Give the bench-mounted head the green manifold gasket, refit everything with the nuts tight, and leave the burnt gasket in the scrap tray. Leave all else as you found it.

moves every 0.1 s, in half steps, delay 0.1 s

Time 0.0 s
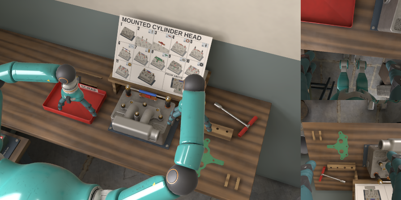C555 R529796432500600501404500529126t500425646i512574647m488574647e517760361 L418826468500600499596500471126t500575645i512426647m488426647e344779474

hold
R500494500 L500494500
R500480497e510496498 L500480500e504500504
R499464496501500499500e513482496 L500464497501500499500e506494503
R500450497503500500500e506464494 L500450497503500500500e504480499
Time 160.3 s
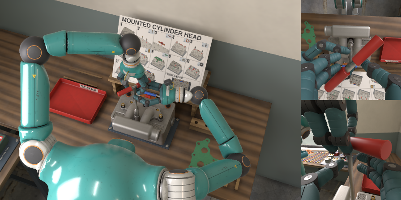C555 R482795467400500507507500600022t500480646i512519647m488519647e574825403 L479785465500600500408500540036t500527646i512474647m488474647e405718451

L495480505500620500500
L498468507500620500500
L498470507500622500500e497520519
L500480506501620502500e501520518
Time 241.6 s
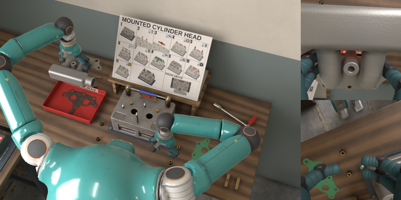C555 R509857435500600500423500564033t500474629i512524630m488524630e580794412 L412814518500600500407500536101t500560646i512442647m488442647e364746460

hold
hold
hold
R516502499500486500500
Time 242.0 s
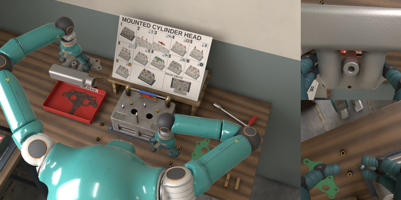C555 R510857435500600500422500563033t500474629i512524630m488524630e580794412 L412814518500600500407500536101t500560646i512442647m488442647e364746460

R535504498500468500500
R551508498500452500500
R563508496500442500500
R570508497502438499500
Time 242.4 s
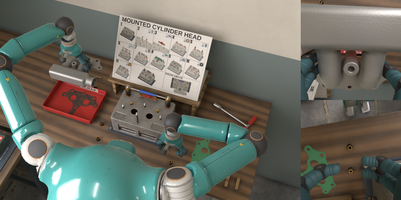C555 R520858435500600500407500536033t500474629i512524630m488524630e586790403 L412814518500600500407500536101t500560646i512442647m488442647e365746460

R570510497501434498500
R570510497499432498500
R570510499500432500500
R570510499500434500500
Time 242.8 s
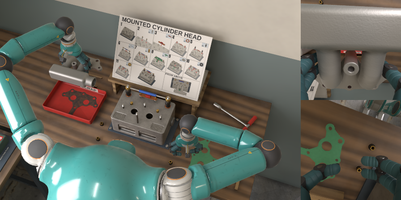C555 R535860434500600500401500488033t500474629i512524630m488524630e592785391 L412814518500600500407500536101t500560646i512442647m488442647e364746460

R572510496499434498500
R572508496499432498500
R572510496500432500500
R570510499500432500500
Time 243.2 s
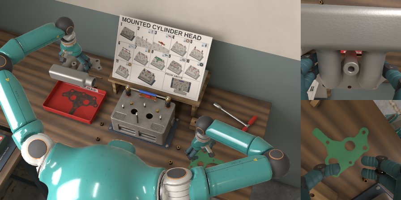C555 R550862434500600500418500443033t500474629i512524630m488524630e595780380 L412814518500600500407500536101t500560646i512442647m488442647e364746460

R570510499502434499500
R568510497500436500500
R563508496499440498500
R549506498499452498500
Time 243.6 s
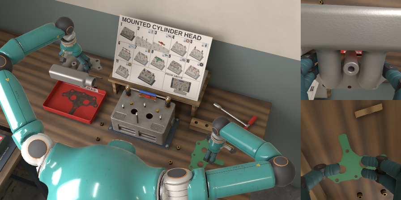C555 R565864433500600500453500412033t500474629i512524630m488524630e596777373 L412814518500600500407500536101t500560646i512442647m488442647e364746460

R533504499500468500500
R516502499500482500500
hold
hold
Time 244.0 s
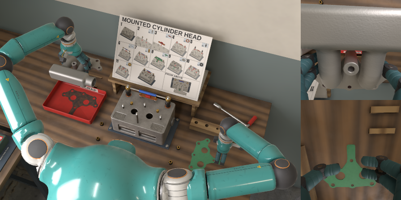C555 R569865433500600499468499405033t500474629i512524630m488524630e596776372 L412814518500600500407500536101t500560646i512442647m488442647e365746460

hold
hold
R499518496502504499500
R498538494502506499500
R499550496e500518515
